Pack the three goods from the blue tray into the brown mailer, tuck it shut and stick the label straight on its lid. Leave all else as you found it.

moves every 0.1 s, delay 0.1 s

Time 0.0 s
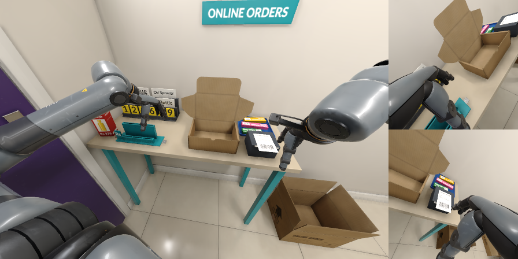C537 R570580319499600500550500587096t517487622i529606624m506607625r482607621e621550236 L459580363499600500451500413096t517513622i529394623m506393625r482393621e386563282

hold
R500498500 L500498500
R500493500e500493500 L500493500e500493500
R500486500e500485500 L500486500e500485500
R500480499e500480500 L500480499e500480500
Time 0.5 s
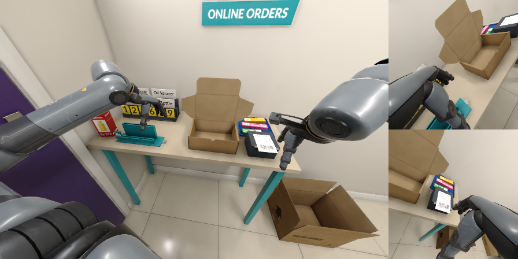C537 R570579319499600500550500587096t517487622i529606624m506607625r482607621e621551236 L459579363499600500451500413096t517513622i529394623m506393625r482393621e386563282

R500475499e500478500 L500475499e500478501
R500474500e499477501 L500474500e501478502
R500479500e500480500 L500479500e500481501
R500481500e500481500 L500481500e500481500
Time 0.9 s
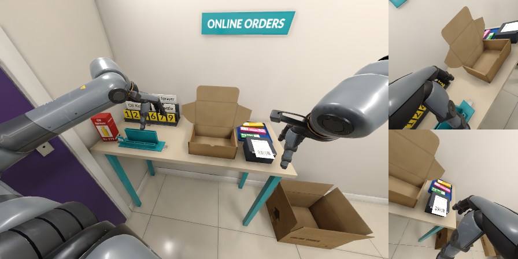C537 R570578320499600500550500587096t517487622i529606624m506607625r482607621e621551236 L459578363499600500451500413096t517513622i529394623m506393625r482393621e387563283

R500480500e500481500 L500481500e500481500
R500482500e500482500 L500481500e500482500
R500484500e500483500 L500483500e500483500
R500484500e500483500 L500484500e500483500
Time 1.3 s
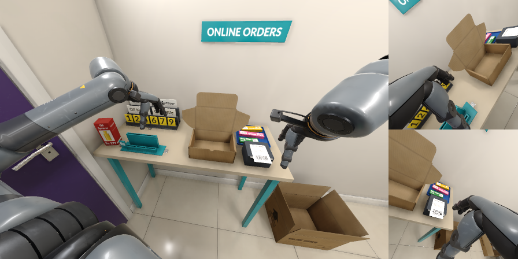C537 R570578320499600500550500587096t517487622i529606624m506607625r482607621e621550236 L459578363499600500451500413096t517513622i529394623m506393625r482393621e387563283

R500483500e500483500 L500484500e500483500
R500483500e500483500 L500483500e500483500
R500483500e500483500 L500483500e500483500
R500483500e500483500 L500483500e500483500
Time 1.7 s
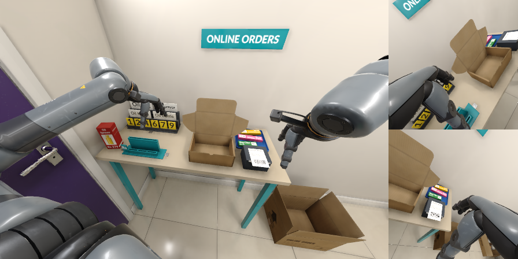C537 R570578320499600500550500587096t517487622i529606624m506607625r482607621e621550236 L459578363499600500451500413096t517513622i529394623m506393625r482393621e387563283

R500485500e500484500 L500484500e500483499
R500489499e501486499 L500489500e499485498
Le500491499
hold
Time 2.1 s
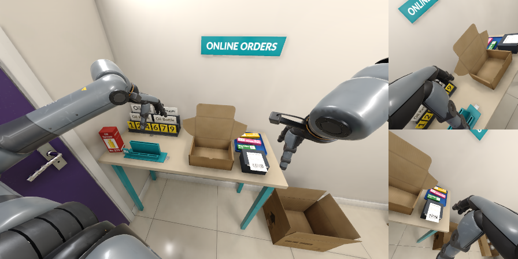C537 R570580319499600500550500587096t517487622i529606624m506607625r482607621e621551236 L459580363499600500451500413096t517513622i529394623m506393625r482393621e386563283

L500500499
hold
L500499500
R500499500 B501500501
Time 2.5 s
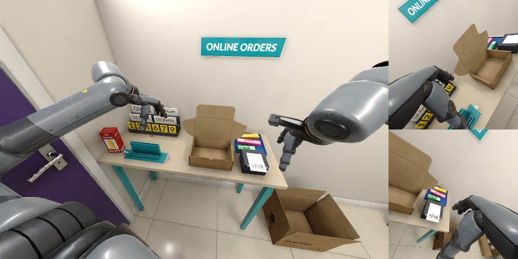C537 R570580319499600500550500587096t517487622i529606623m506607625r482607621e621551236 L459580363499600500451500413096t517513622i529394623m506393625r482393621e386563282

B506500510
B514500525
L500501502 B523501543
L499502503 B530502556
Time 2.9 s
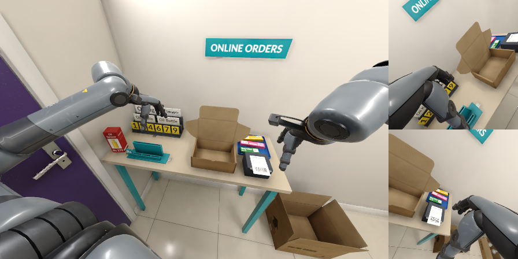C537 R570580320499600501550500587096t517487622i529606623m506607625r482607621e621551234 L459580363499600501451500413096t517513622i529394623m506393625r482393621e387563284

R499501504 B536502564
B539502567
R499500501 B539502568
B536502566
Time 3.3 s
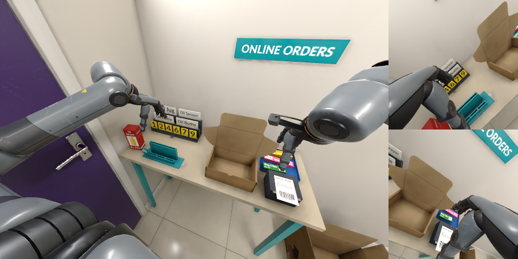C537 R570580320499600500550500587096t517487622i529606623m506607625r482607621e620551231 L459580362499600500451500413096t517513622i529394623m506393625r482393621e387563283

R499499499 B532502558
B526502545
B518501530
R501499497 L500498498 B509501513
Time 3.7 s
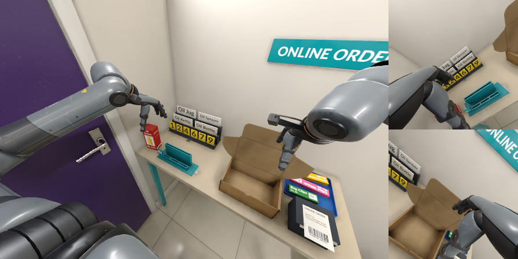C537 R570580319499600500550501587096t517487622i529606623m506607625r482607621e621551233 L459580362499600500451500413096t517513622i529394623m506393625r482393621e387563282

L502498497
hold
hold
L499500501
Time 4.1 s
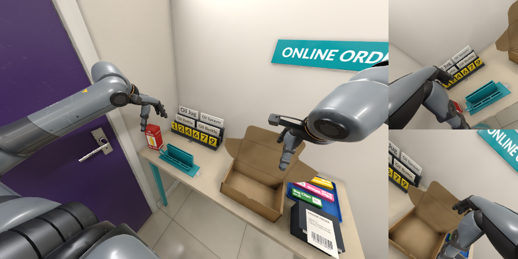C537 R570580320499600500550500587096t517487622i529606623m506607625r482607621e621551237 L459580363499600500451500413096t517513622i529394623m506393625r482393621e386563283

hold
hold
hold
hold
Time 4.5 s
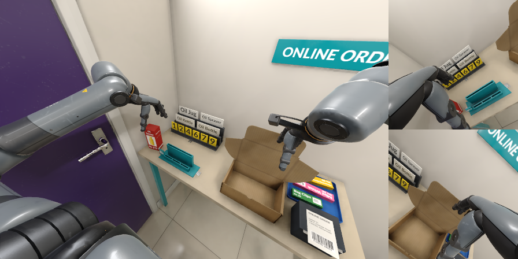C537 R570580319499600500550500587096t517487622i529606623m506607625r482607621e621551236 L459580363499600500451500413096t517513622i529394623m506393625r482393621e386563282

hold
R492505492496505509500t500501500i500499500m500499500r500499500 Lt500499500i500501500m500501500r500501500 B500500500
R484510483492511520500t500506502i499494501m500493500r501493500 Lt500494502i499506501m500507500r501507500
R477511474486517531500t500511502i499489501m500488500r501488500 Lt500489502i499511501m500512500r501512500
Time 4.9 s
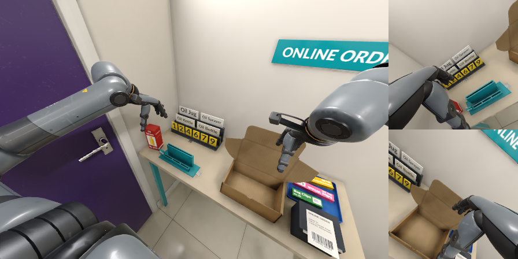C537 R567581317490599496554509584096t517488622i529605624m506606625r482606621e622551236 L459580363499600500451500413096t517512622i529395624m506394625r482394621e386563282

R471510467481522538500t500514501i499486501m500488500r501489500 Lt500486501i499515501m500512500r501512500
R470503465477526539500t500513500i499487500m500488500r501489500 Lt500487500i499513500m500512500r501512500
R472495466473527538500t500510499i499488500m500488500r501488500 Lt500490499i499512500m500512500r501512500
R477486469470527536500t500510500i499489500m500488500r501488500 Lt500495500i500504500m500511500r501510500
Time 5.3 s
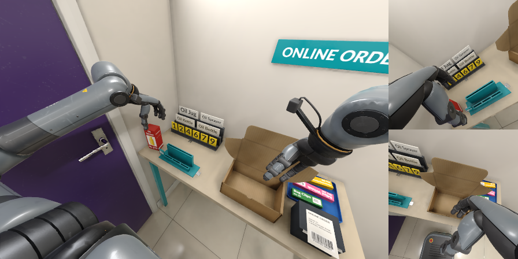C537 R553583303436575484559562552070t517503624i527589625m506591625r483592621e623561233 L459580363499600500451500413070t517497624i527412625m506409625r483409621e386563282

R481480472468526534500i500495500m500488500r501488500 Lt500494500i500504500m500505500r500505500
R487474475465525532500t500506500i500495500m500495500r500495500 Li500501500m500499500r500503500
R493470479463523531500t500504500i500496500m500496500r500496500 Lt500491500i500504500m500499500
R499466484461522530500t500503500m500498500 Lt499500500i500501500r500501500
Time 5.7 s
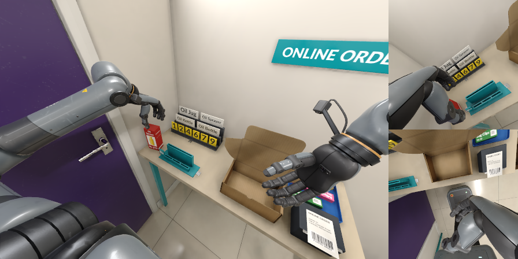C537 R545572291404526491527596493051t517512624i527580625m506580625r484580621e624570227 L459580363499600500451500413058t517490624i527416625m506415625r484417621e386563282

R505463489459520529500t499500500i500499500m500499500 Lt500496500i500503500m500504500
R511461497459518529500t500505500i500497500m500498500 Lt500502500i500499500m500503500
R517461505459518530500t500502500i500499500m500499500 Li500499500m500502500
R523462516460519531500t500503500i500498500e500509481 Li500499500
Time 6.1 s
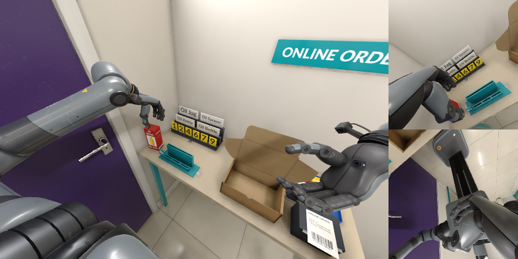C537 R548554289403485518477574437045t517515624i526577625m506578625r485578621e624576220 L459580363499600500451500413053t517487624i527418625m506418625r484417621e386563282

R528465528461521531500t499500500i500501500e500507481
R535471540463524531500t499500500e499509483
R541479549465527531500t500499500e498510485
R547489553466529530500t501500500e498508485
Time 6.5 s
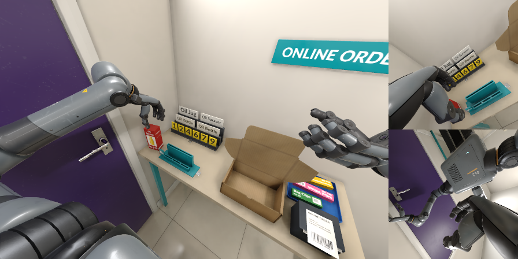C537 R563540304428468562432511427044t516516624i526577625m506577625r485578621e624579212 L459580363499600500451500413054t517489624i527417625m506418625r484417621e386563282

R552499554468530528500
R556509551469530526500
R559517546470530524500
R561525540471530523500
